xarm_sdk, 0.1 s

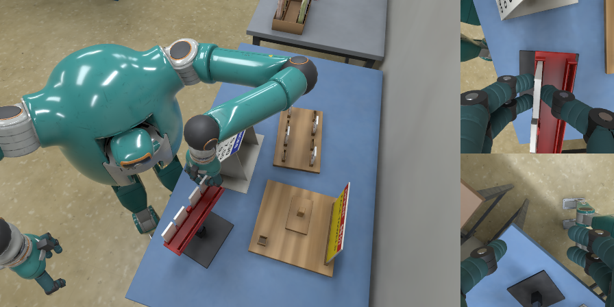R 344 -278 244, -2 1 -100, -100 4 2, 60, tips 0 -39 145, 12 38 147, -12 38 147. L 327 119 239, -8 -1 -100, 89 44 -7, 4, tips 0 11 145, 12 -10 147, -12 -10 146. Base. Camera 677 -16 959, -45 28 -85, 53 85 0
right.set_servo_cartesian([344.2, -278.3, 244.3, 179.1, 0.3, -92.3])
right.set_gripper_position(406)
right.move_thumb(0.0, -39.3, 145.1)
right.move_index(11.5, 38.1, 146.6)
right.move_middle(-11.5, 37.9, 146.7)
left.set_servo_cartesian([326.8, 118.9, 238.8, -175.8, -1.4, 116.4])
left.set_gripper_position(25)
left.move_thumb(0.0, 11.1, 145.0)
left.move_index(11.5, -9.7, 146.6)
left.move_middle(-11.5, -9.7, 146.5)
base.move(0.0, 0.0, 0.0)

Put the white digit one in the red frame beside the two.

right.set_gripper_position(411)
right.move_thumb(0.0, -39.6, 145.1)
right.move_index(11.5, 38.4, 146.6)
right.move_middle(-11.5, 38.3, 146.8)
left.set_servo_cartesian([326.8, 119.4, 248.4, -175.8, -1.4, 116.4])
left.set_gripper_position(77)
left.move_thumb(0.0, 16.1, 145.0)
left.move_index(11.5, -16.2, 146.5)
left.move_middle(-11.5, -15.7, 146.4)
